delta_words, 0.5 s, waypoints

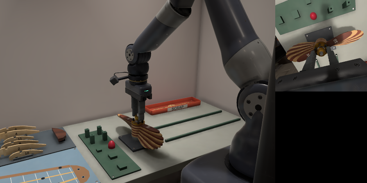R 0 367 876, 0 100 0, -50 0 87, 35. Base. Camera 476, 0 30 95, 100 0 0

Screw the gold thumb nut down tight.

R right 1 up 1 ccw 63 B501499500
